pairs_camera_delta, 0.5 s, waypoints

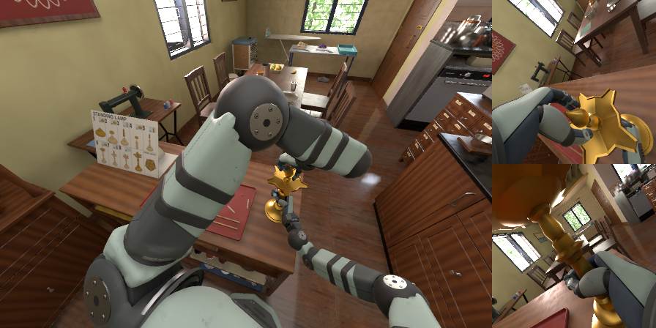R 119 122 706, -74 -47 48, 68 -55 49, 0, tips 12 40 102, 17 43 106, 4 37 103, -10 38 102. L 146 30 568, 0 69 72, 56 60 -57, 42, tips 12 -12 104, 20 -67 105, 5 -67 105, -9 -34 55. Base. Head 33 46. Camera 1549, 0 -69 -72

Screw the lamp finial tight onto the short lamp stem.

R: position x=+1 y=+0 z=+0 rotation rx=+0.0 ry=-0.1 rz=-0.1 thumb thumb_x=+2 thumb_y=+13 thumb_z=-7 index index_x=-1 index_y=-15 index_z=-7 middle middle_x=+0 middle_y=-2 middle_z=-1 ring ring_x=+0 ring_y=+0 ring_z=+0 | L: position x=+2 y=+0 z=+1 rotation rx=+0.0 ry=+0.1 rz=+0.2 grip=-3 thumb thumb_x=+0 thumb_y=-2 thumb_z=+0 index index_x=+0 index_y=+2 index_z=+0 middle middle_x=+0 middle_y=+2 middle_z=+0 ring ring_x=+0 ring_y=+0 ring_z=+0 | base forward=+0 left=+0 turn_left=+0.0
